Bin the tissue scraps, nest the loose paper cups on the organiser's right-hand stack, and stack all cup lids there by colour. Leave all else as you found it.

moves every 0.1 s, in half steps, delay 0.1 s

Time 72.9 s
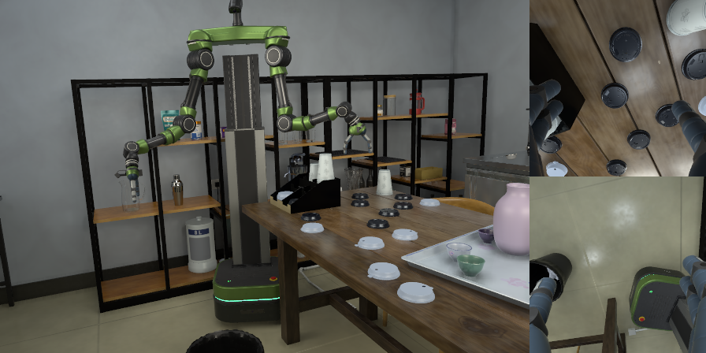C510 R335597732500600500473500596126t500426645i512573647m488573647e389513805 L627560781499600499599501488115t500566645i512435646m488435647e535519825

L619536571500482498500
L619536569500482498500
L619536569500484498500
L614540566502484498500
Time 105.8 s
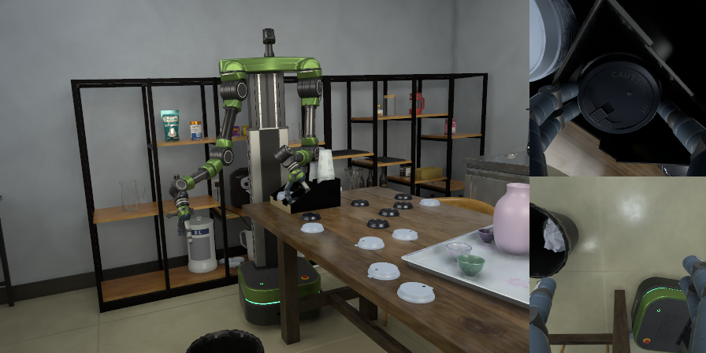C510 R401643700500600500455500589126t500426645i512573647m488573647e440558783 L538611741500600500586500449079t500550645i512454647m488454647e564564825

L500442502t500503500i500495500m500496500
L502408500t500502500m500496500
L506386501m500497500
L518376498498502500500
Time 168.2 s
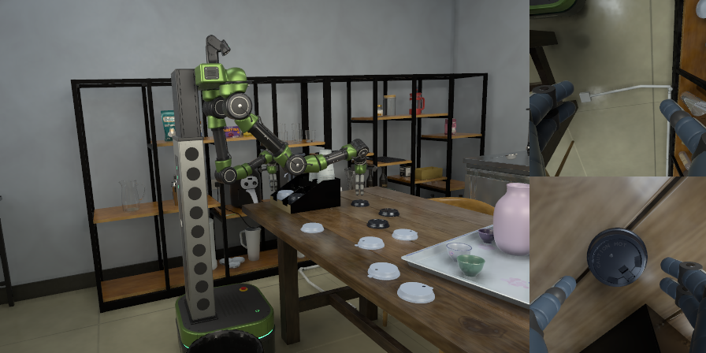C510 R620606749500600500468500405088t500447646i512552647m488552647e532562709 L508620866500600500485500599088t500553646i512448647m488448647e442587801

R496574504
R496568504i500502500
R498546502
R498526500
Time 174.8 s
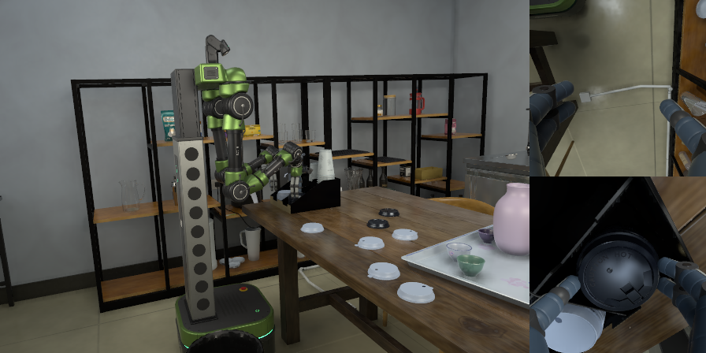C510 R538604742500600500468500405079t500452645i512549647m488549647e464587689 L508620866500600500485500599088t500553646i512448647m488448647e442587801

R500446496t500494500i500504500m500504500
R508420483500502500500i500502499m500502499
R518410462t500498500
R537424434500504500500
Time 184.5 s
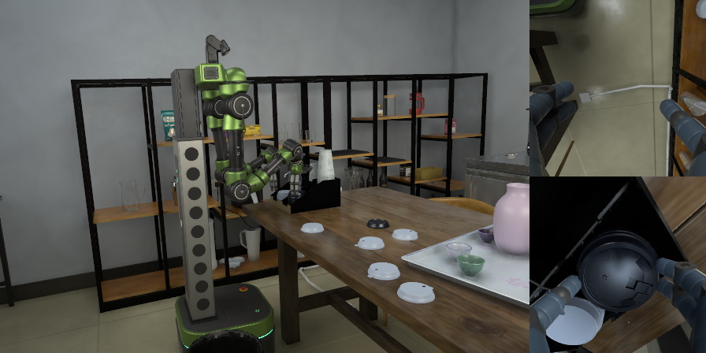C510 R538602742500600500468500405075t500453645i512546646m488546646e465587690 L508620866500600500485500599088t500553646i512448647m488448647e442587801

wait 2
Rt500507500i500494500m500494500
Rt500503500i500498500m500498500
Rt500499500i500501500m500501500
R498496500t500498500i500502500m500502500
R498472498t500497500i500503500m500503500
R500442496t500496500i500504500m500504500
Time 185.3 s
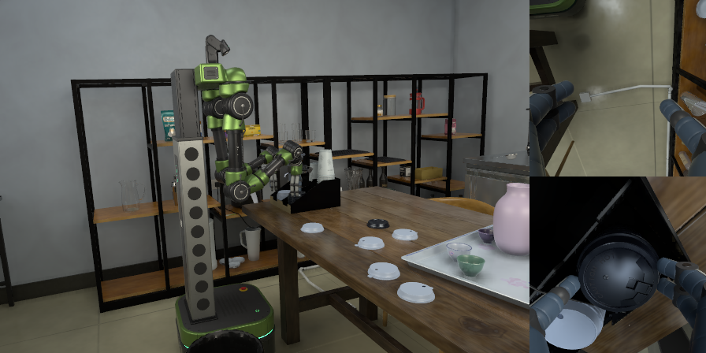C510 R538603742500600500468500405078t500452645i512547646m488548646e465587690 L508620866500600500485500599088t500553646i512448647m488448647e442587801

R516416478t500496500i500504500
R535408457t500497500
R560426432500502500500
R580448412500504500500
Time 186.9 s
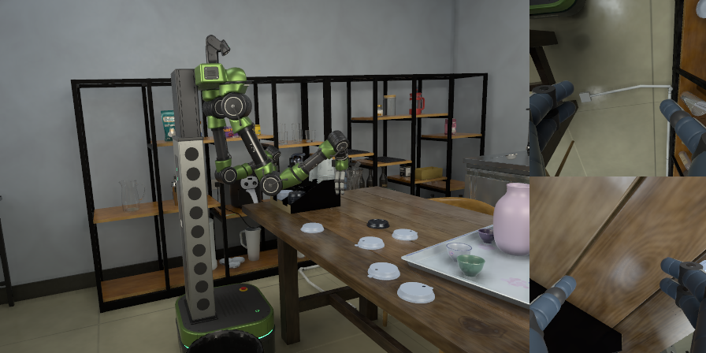C510 R590593687500600501462501408087t500447645i512551646m488551646e510578683 L508620866500600500485500599088t500553646i512448647m488448647e442587801

R592530395498504500500
R591530397
R589532403498504498500
R582536412
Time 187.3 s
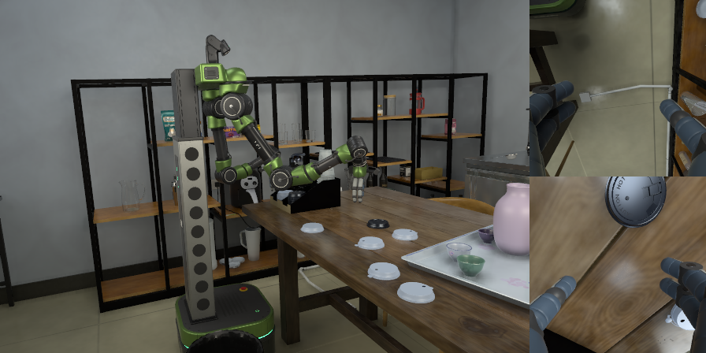C510 R603597671499600501460500408087t500447645i512551646m488551646e519572677 L508620866500600500485500599088t500553646i512448647m488448647e442587801

R564542430498502498500
R544544450498502498500
R523532474
R509516489
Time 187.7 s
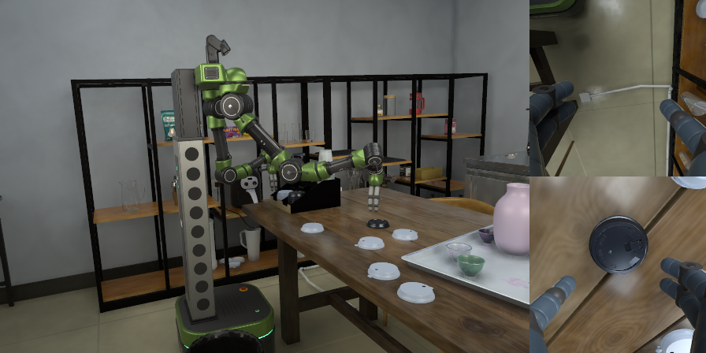C510 R616605657499600501459500409087t500447645i512551646m488552646e529563670 L508620865500600500485500599088t500553646i512448647m488448647e442587801

hold
hold
hold
hold
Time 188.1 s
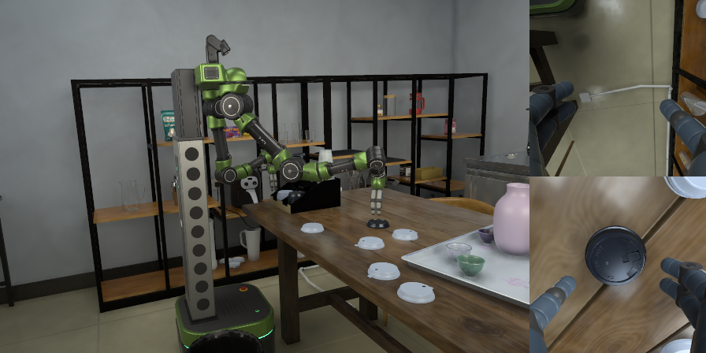C510 R617607656500600500459500409087t500447645i512551646m488551646e529563670 L508620866500600500485500599088t500553646i512448647m488448647e442587801

hold
R500496502
R502496502
hold
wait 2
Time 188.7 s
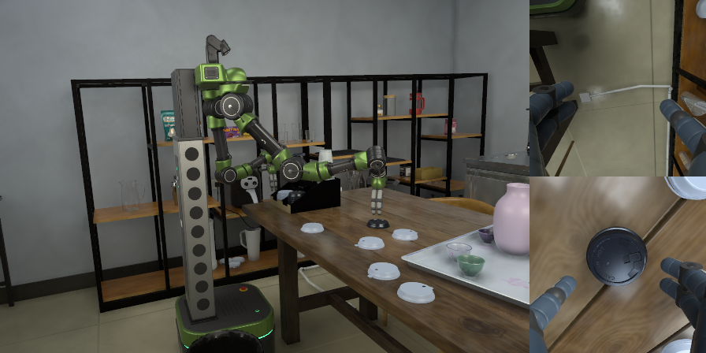C510 R617606656500600500459500409087t500447645i512551646m488551646e530563670 L508620866500600500485500599088t500553646i512448647m488448647e442587801

R498528504t500496500i500504500m500504500
R498558504t500495500i500506500m500505500
R496574504i500505500
R498566502
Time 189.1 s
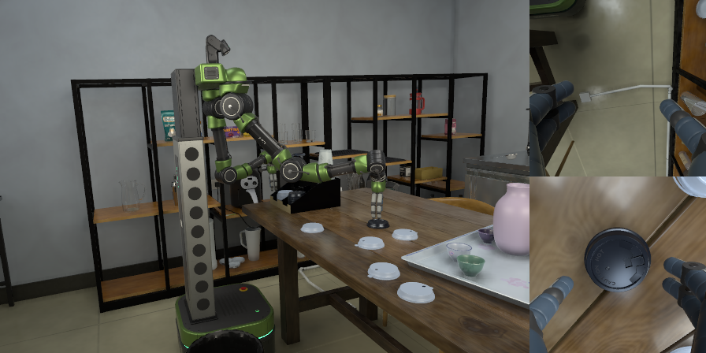C510 R617612657500600500459500409095t500443646i512556646m488555647e529563670 L508620866500600500485500599088t500553646i512448647m488448647e442587801

R498546502
R498524502m500501500
hold
hold
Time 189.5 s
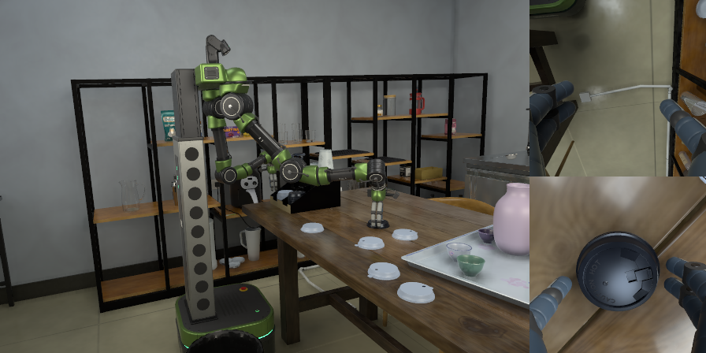C510 R617620657500600500459500409097t500442646i512557646m488556647e529563670 L508620866500600500485500599088t500553646i512448647m488448647e442587801

hold
Rt500504500i500495500m500496500
Rt500512500i500487500m500488500
R498498500500502500500t500512500m500488500
Rt500512500i500488500m500488500
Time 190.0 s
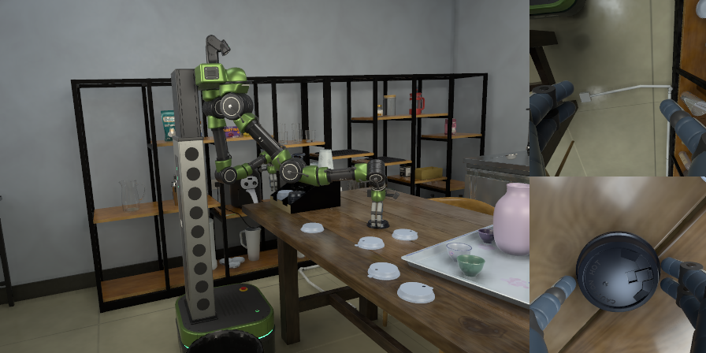C510 R617620657500600500459500409082t500450646i512549646m488550647e529564671 L508620866500600500485500599088t500553646i512448647m488448647e442587801

Rt500501500i500499500m500499500
Rt500504500i500498500m500497500
Rt500508500i500495500m500495500
R498500502t500509500i500494500m500494500
Rt500510500i500492500m500492500
Rm500491500
hold
R498494502
R496472504
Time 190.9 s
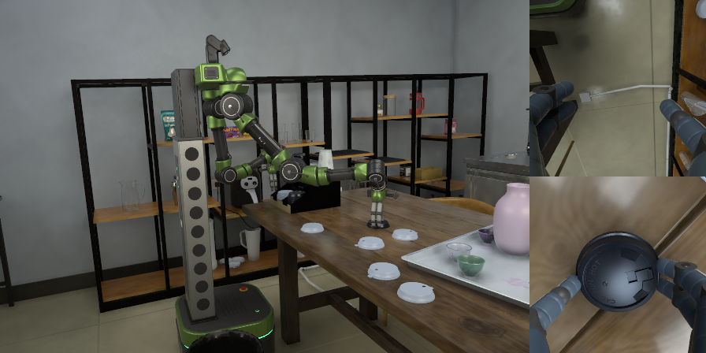C510 R617620657500600500458500409076t500453646i512546646m488547647e529564671 L508620866500600500485500599088t500553646i512448647m488448647e442587801

R491446509
R473426527
R452420549
R430430571500498500500
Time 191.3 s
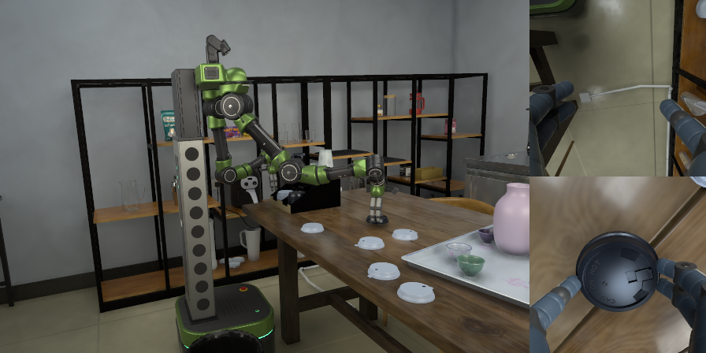C510 R616613658500600500458500409076t500453646i512546647m488547647e527565672 L508620865500600500485500599088t500553646i512448647m488448647e442587801

R419442584
R410454591
R407458595500498502500
R407460595
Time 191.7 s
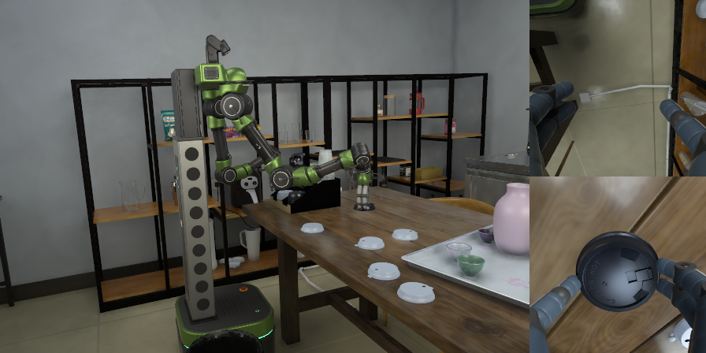C510 R604603671501600500459500409076t500453646i512546647m488547647e517573678 L508620866500600500485500599088t500553646i512448647m488448647e442587801

R407458595
R407458595502498502500
R407458595
R409460595502498500500
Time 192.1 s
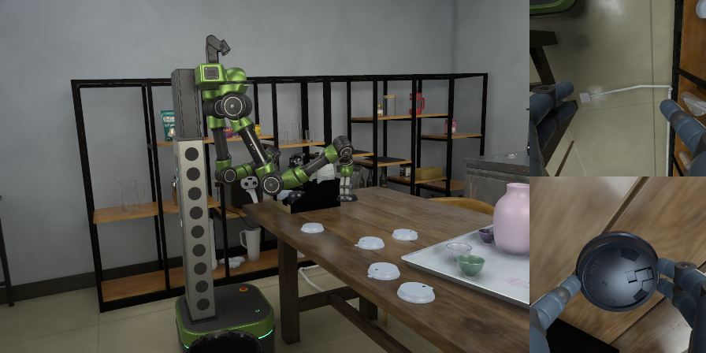C510 R588596687500600499459500409076t500453646i512546647m488547647e506580685 L508620866500600500485500599088t500553646i512448647m488448647e442587801

R409458597
R411458597502498498500
R413458597
R413460597504498498500
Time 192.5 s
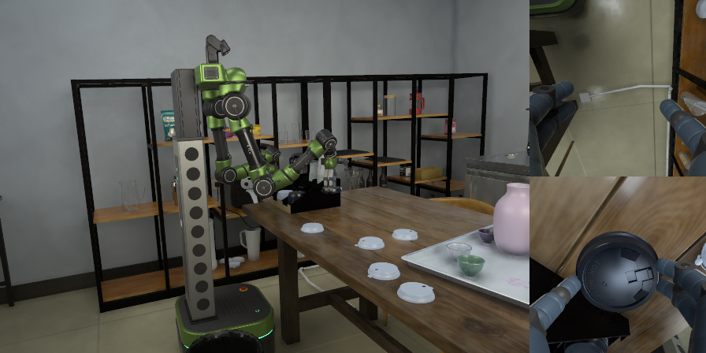C510 R572588706501600500460500408076t500453646i512546647m488547647e494584692 L508620866500600500485500599088t500553646i512448647m488448647e442587801

R411464597
R405474594502498502500
R402484592500496504500
R402494588
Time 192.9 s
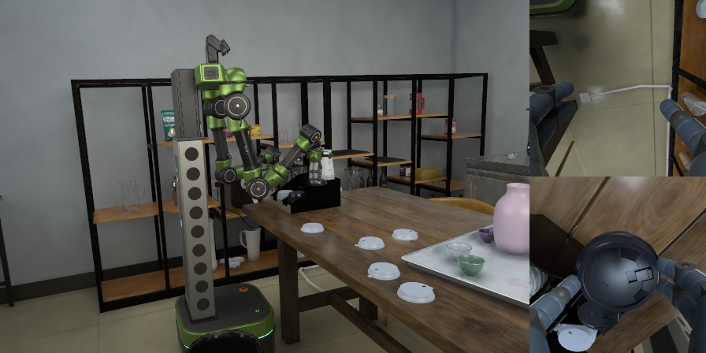C510 R557583722502600500461501408076t500453646i512546647m488547647e485586695 L508620866500600500485500599088t500553646i512448647m488448647e442587801

R408502585
R422516574500498502500
R437528560
R455538541
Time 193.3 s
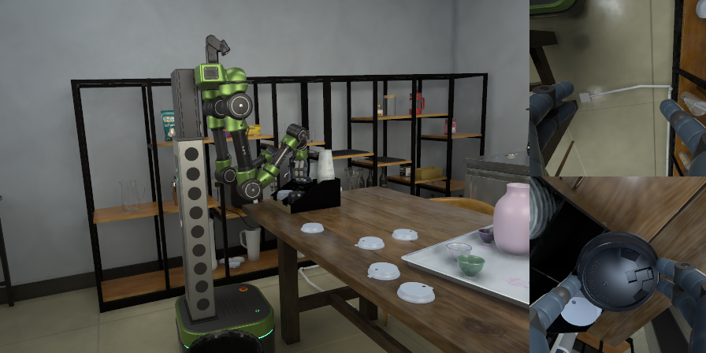C510 R543583735501600500462500407076t500453646i512546647m488547647e478587695 L508620866500600500485500599088t500553646i512448647m488448647e442587801

R473544525
R487546513
R495546508
R501542506
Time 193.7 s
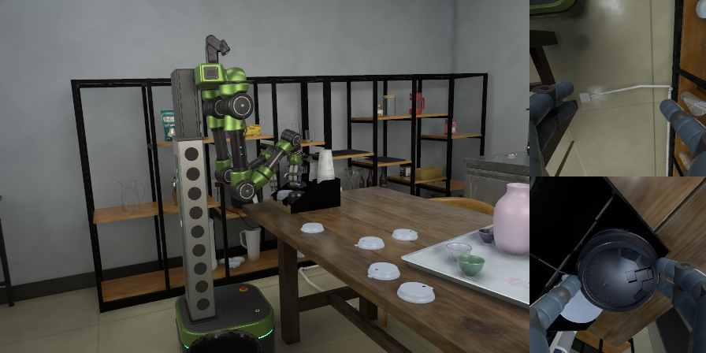C510 R538590741500600499463499407076t500453646i512546647m488547647e471587693 L508620866500600500485500599088t500553646i512448647m488448647e442587801

R503538506
R503534506
R502530502
R500526502
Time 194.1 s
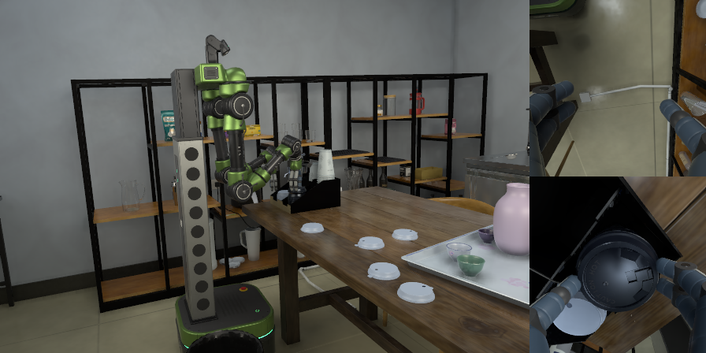C510 R538597742500600500463500407076t500453646i512546647m488547647e467587691 L508620866500600500485500599088t500553646i512448647m488448647e442587801

R500522500
hold
hold
hold
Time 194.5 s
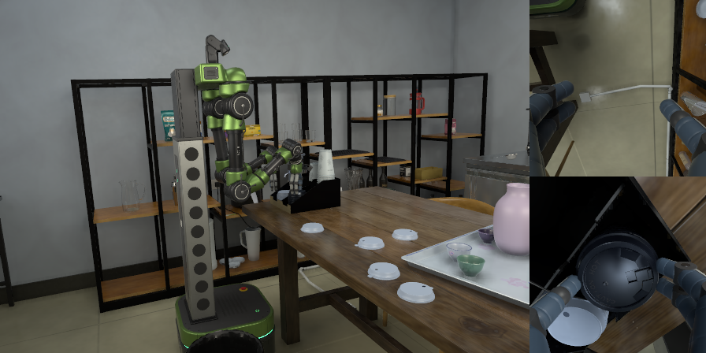C510 R538601742500600500463500407076t500453646i512546647m488547647e466587690 L508620866500600500485500599088t500553646i512448647m488448647e442587801

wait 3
R498500498
hold
hold
R498500498t500505500i500496500m500496500
Rt500501500i500500501m500500501
Rt500498500i500502500m500502500
R498494498t500497500i500503500m500503500
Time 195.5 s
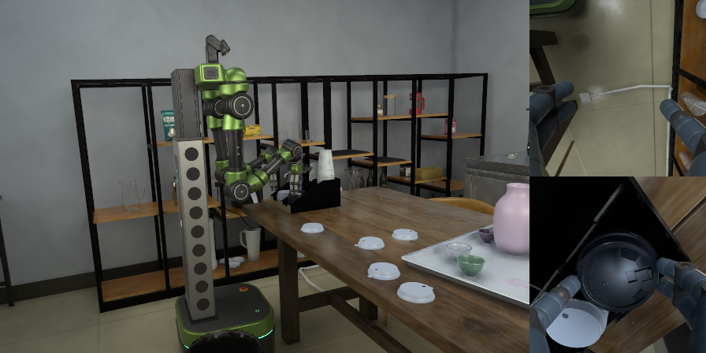C510 R538601742500600500463500407077t500453646i512547647m488547647e465587690 L508620866500600500485500599088t500553646i512448647m488448647e442587801

R498472498t500496500i500504500m500503500
R498446496t500493500i500507500m500506500
R501428472500508500500
R504428442500514500500
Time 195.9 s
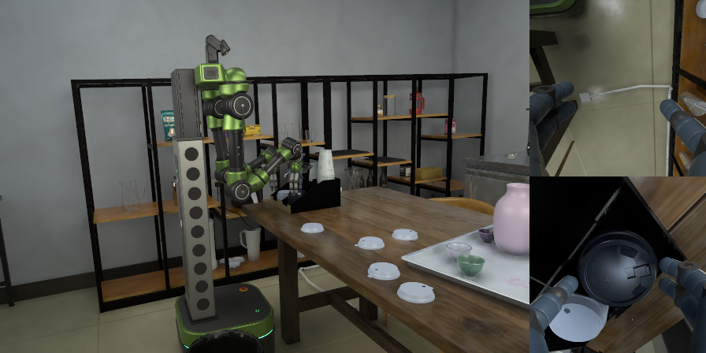C510 R538596742500600500463500407088t500447646i512552647m488552647e468587691 L508620866500600500485500599088t500553646i512448647m488448647e442587801

R508454406500524500500
R510486384500528500500
R510510370500532500500
R508520366498534500500
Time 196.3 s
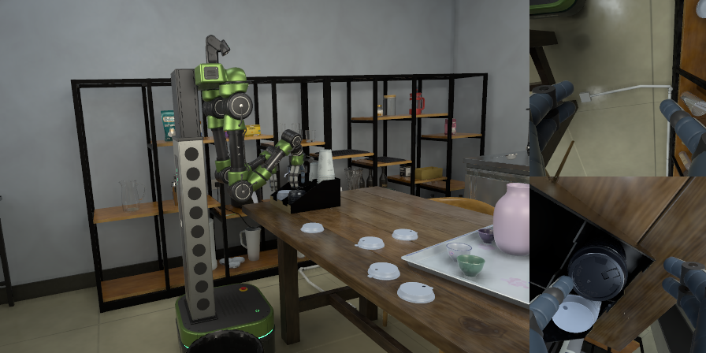C510 R540589726500600501450501413093t500444646i512555647m488554647e465587691 L508620866500600500485500599088t500553646i512448647m488448647e442587801

R510522364498534500500
R510522364498534500500
R510524364498534500500
R510524364498534500500
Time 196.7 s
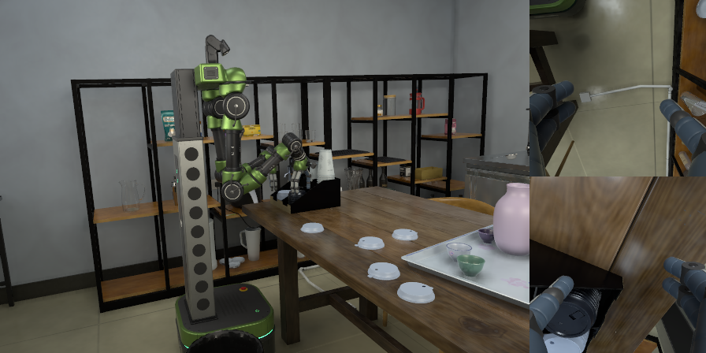C510 R542592706500600501436501423093t500444646i512555647m488554647e460587692 L508620866500600500485500599088t500553646i512448647m488448647e442587801

R511524362498534500500
R511524362498534500500
R511524362498534500500
R510524364498534500500
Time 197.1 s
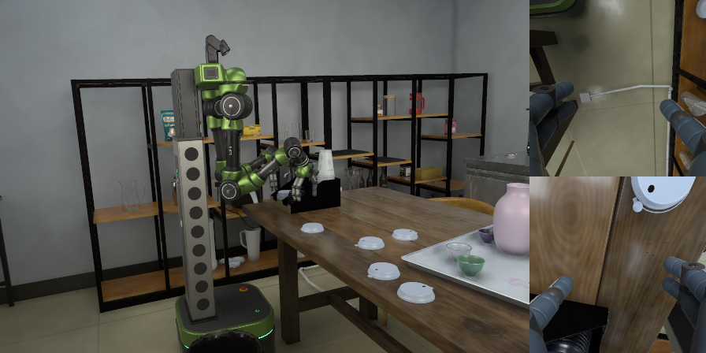C510 R544596684500600501422501437093t500444646i512555647m488554647e461587695 L508620866500600500485500599088t500553646i512448647m488448647e442587801

R510528370498532502500
R509532382498530502500
R508540406498524500500
R505542434496518500500
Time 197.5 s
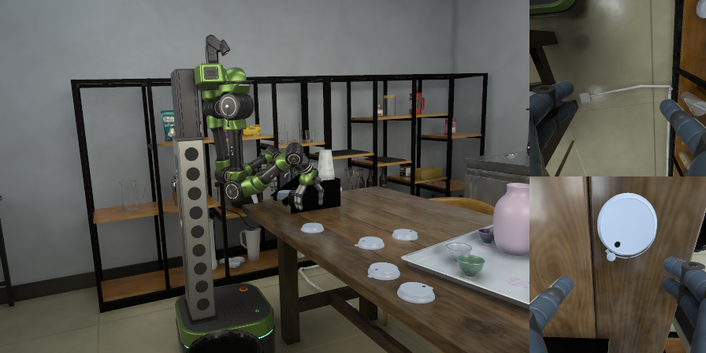C510 R546601662500600501412501453093t500444646i512555647m488554647e467587694 L508620866500600500485500599088t500553646i512448647m488448647e442587801

R502532462
hold
R499506494
hold
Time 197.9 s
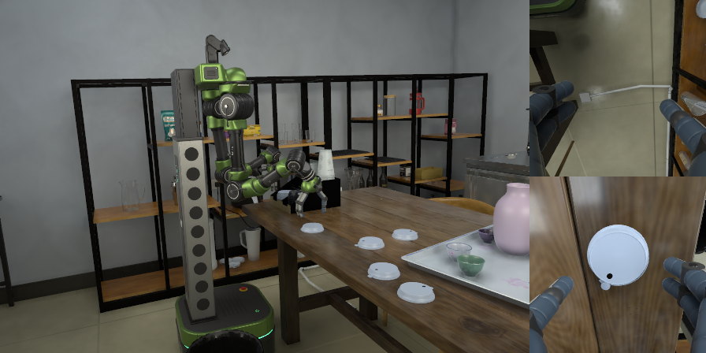C510 R547607653500600500408500460093t500444646i512555647m488554647e468587694 L508620866500600500485500599088t500553646i512448647m488448647e442587801

hold
hold
R498530502t500498500i500502500m500503500
R498558502
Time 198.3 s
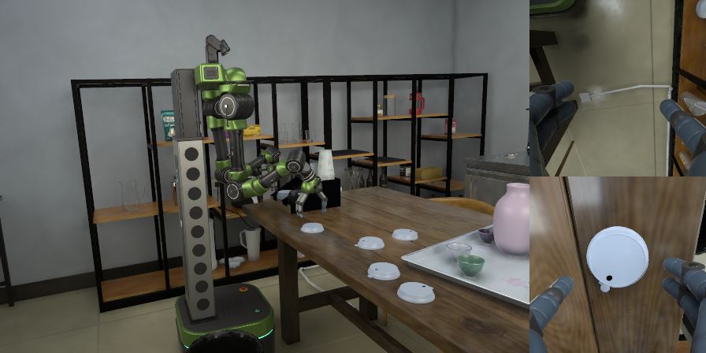C510 R547607653500600500408500460093t500444646i512555647m488555647e468587694 L508620866500600500485500599088t500553646i512448647m488448647e442587801

R496572502t500498500
R496564500
R496546500
R498526500
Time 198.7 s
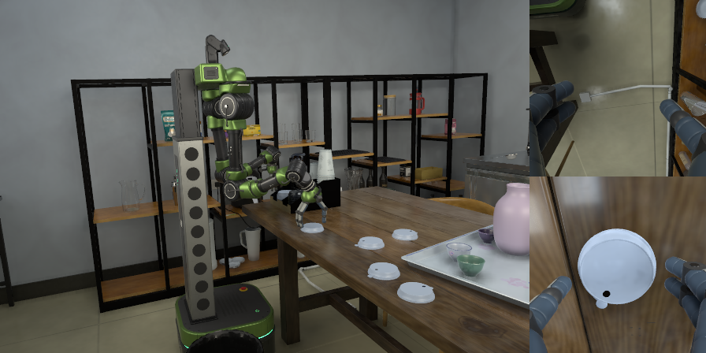C510 R546618653500600500408500460097t500442646i512556647m488557647e465587696 L508620866500600500485500599088t500553646i512448647m488448647e442587801

hold
hold
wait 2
Rt500508500i500492500m500493500
Rt500512500i500489500m500489500
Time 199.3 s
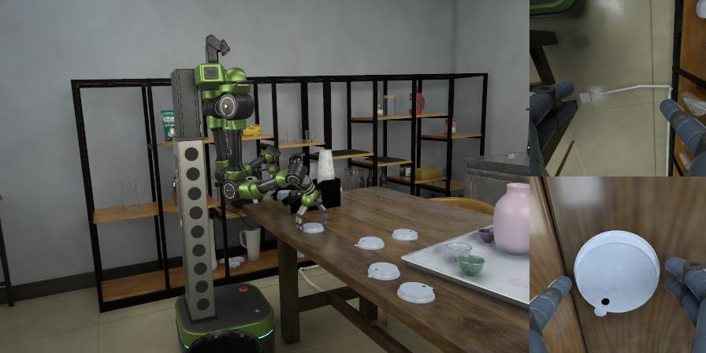C510 R546620653500600500408500460097t500442646i512556647m488557647e464587697 L508620866500600500485500599088t500553646i512448647m488448647e442587801

Rt500511500i500489500m500489500
Rt500511500i500489500m500489500
Rt500501500i500499500m500501500
Rt500504500i500498500m500499500
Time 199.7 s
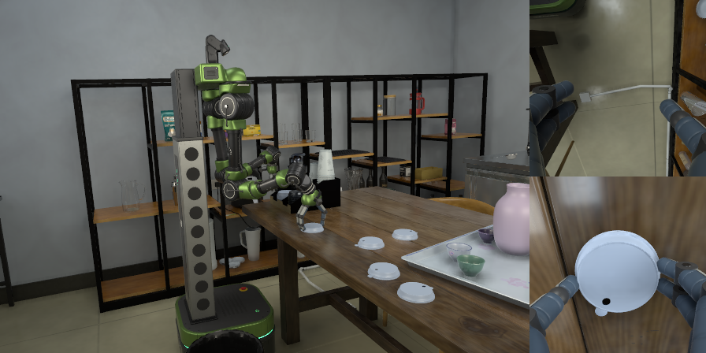C510 R546620653500600500408500460079t500452646i512548647m488548647e464587697 L508620866500600500485500599088t500553646i512448647m488448647e442587801

Rt500508500i500495500m500496500
Rt500510500i500493500m500494500
Rt500509500
Ri500491500m500492500
R500486502
R502460504
R510434521500496500500
